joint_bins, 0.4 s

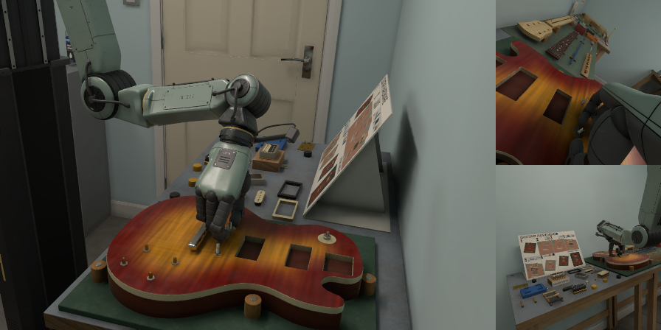R joints -2 9 95 -37 -100 80, 553 -102 55, 0 1 -100, 8 -100 -1, 15, tips 21 32 129, 24 80 130, 8 53 82, -14 50 73. Torso joints 779. Base. Camera 890 -732 498, -40 83 -39, 89 45 5

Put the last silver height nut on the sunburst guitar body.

126 125 144 124 123 123 28 129 129 128 128 127 128 128 126 132 128 126 131 128 128 128 128
